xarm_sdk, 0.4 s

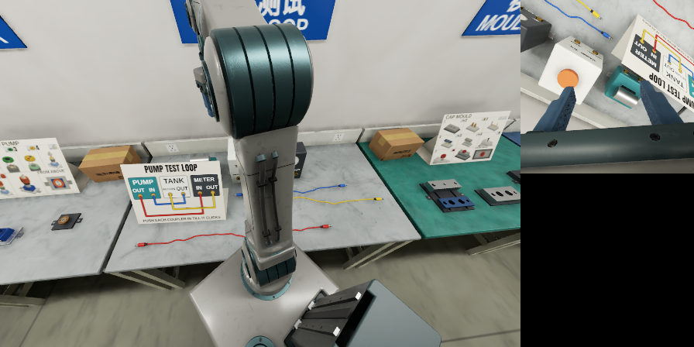R 450 -160 514, 0 0 -100, -1 100 0, 74. Base. Head -42 50. Camera -19 98 805, 48 -43 -77, -67 -74 0
arm.set_servo_cartesian([450.1, -159.8, 514.4, 180.0, 0.0, -179.5])
arm.set_gripper_position(574)
base.move(0.0, 0.0, 0.0)
head.move(-42.0, 49.9)

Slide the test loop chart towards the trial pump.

arm.set_servo_cartesian([492.0, -118.7, 469.6, 173.4, 0.1, -168.6])
arm.set_gripper_position(317)
base.move(-0.1, 0.0, 0.0)
head.move(-41.8, 49.9)
